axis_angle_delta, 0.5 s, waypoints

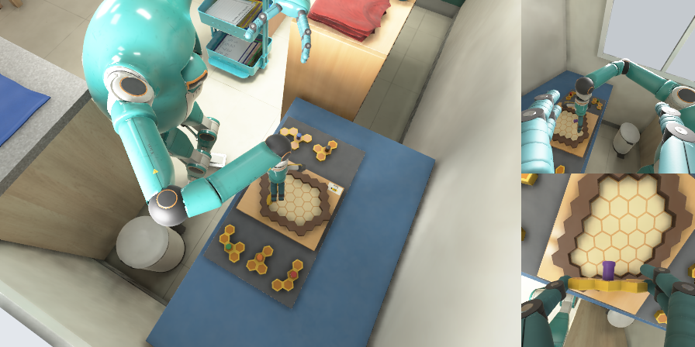R 479 -297 100, 5 -3 -100, 20 -98 4, 96, tips 0 -59 145, 12 52 147, -12 56 146. L 425 -72 460, -17 -94 -29, -98 11 19, 126, tips 0 75 145, 12 -74 147, -12 -74 147. Base. Camera 491 -636 1017, -7 36 -93, 98 19 0

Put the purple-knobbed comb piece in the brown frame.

right position: 5.7 -0.8 0.2; rotation: 0.24 -0.96 0.17 33.8; gripper: 9.2; thumb: 0.0 0.3 0.0; index: 0.0 0.0 0.0; middle: 0.0 -0.4 0.0
base: 0.0 0.0 0.0
